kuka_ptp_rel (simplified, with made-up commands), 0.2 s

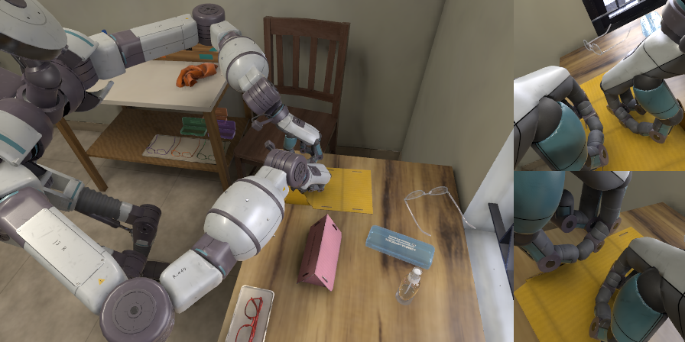R joints 104 35 -77 97 64 -59 42, 790 14 748, -19 20 -96, 90 42 -9, 0, tips 24 48 132, 28 63 133, 9 56 80. L joints 122 45 -96 111 49 -60 74, 786 76 806, 3 -13 -99, -99 11 -5, 0, tips 24 -50 133, 28 -66 135, 9 -56 78. Torso joints 293. Base. Camera 766 -667 1548, -12 69 -71, 99 8 -10

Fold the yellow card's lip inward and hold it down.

R: PTP_REL {A1 0.01, A2 -0.04, A3 -0.01, A4 -0.05, A5 0.01, A6 -0.01, A7 -0.01}
L: PTP_REL {A1 0.89, A2 -1.40, A3 -0.68, A4 -0.32, A5 -0.68, A6 -3.41, A7 -1.05}
